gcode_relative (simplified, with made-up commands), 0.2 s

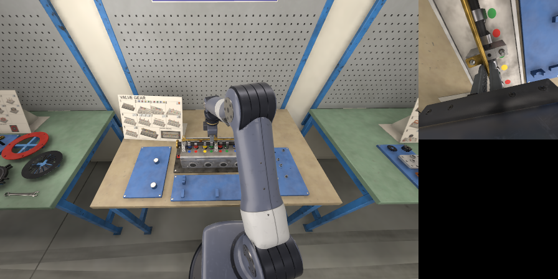R 572 140 170, -1 0 -100, -100 -2 1, 8. Base. Head 0 48. Camera 19 154 778, 67 0 -74, 0 -100 0

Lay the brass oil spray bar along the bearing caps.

G91 G1 X0.2 Y0.2 Z1.0 A0.0 B1.1 C0.0 S0.0
